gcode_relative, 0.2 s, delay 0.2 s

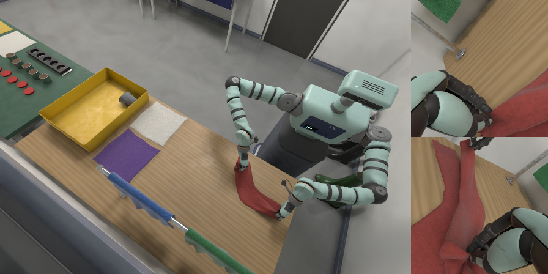R 470 -292 871, 0 0 -100, 86 52 1, 0, tips 10 40 102, 18 44 104, 2 47 104. L 609 -38 870, 0 0 -100, -100 9 0, 0, tips 13 -37 103, 18 -47 105, 3 -43 103. Base. Camera 968 -366 1832, -50 -17 -85, -46 88 10

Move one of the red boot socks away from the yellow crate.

T1 G91 G1 X-8.2 Y4.1 Z-11.2
T2 G91 G1 X-7.6 Y5.6 Z-11.3
